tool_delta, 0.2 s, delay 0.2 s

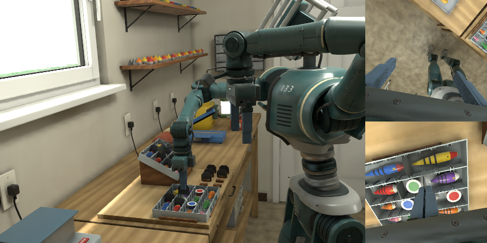R -21 522 1269, 0 100 0, 28 0 96, 1. L 130 227 875, 0 100 0, -8 0 100, 110. Base. Camera 603, -1 22 98, 100 5 0

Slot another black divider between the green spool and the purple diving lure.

R500500509500500500499 B500500500
